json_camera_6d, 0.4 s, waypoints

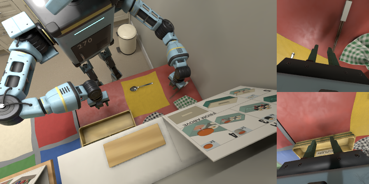R -221 85 839, 2 47 88, 93 -33 15, 46. L 249 -43 986, -5 34 94, 62 75 -24, 31. Base. Camera 964, 4 -33 -94
{"right": {"position": [-0.221, 0.085, 0.839], "rotation": [-0.363, -0.817, 0.449, 0.932, -0.329, 0.153], "gripper": 0.046}, "left": {"position": [0.249, -0.043, 0.986], "rotation": [0.784, -0.570, 0.245, 0.619, 0.748, -0.239], "gripper": 0.031}, "base": [0.000, 0.000, 0.000]}

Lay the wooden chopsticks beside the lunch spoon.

{"right": {"position": [-0.221, 0.085, 0.839], "rotation": [-0.363, -0.817, 0.449, 0.932, -0.329, 0.153], "gripper": 0.046}, "left": {"position": [0.325, -0.032, 1.000], "rotation": [0.747, -0.616, 0.251, 0.664, 0.711, -0.231], "gripper": 0.034}, "base": [0.000, 0.000, 0.000]}
